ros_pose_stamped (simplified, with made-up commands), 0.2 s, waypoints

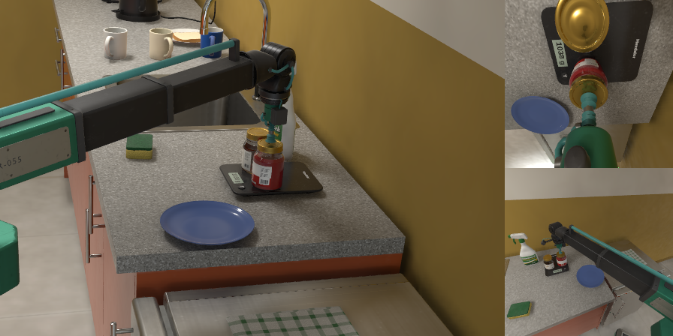R 279 848 130, 1 1 -100, 57 82 2, 0. Camera 1084 -751 831, -43 81 -40, 87 49 7
pose: {position: {x: 0.2791, y: 0.8476, z: 0.1299}, orientation: {x: 0.298, y: 0.954, z: 0.008, w: 0.001}}
gripper: {position: 0.0000}

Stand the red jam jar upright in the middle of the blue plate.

pose: {position: {x: 0.2791, y: 0.8476, z: 0.1219}, orientation: {x: 0.298, y: 0.955, z: 0.004, w: 0.002}}
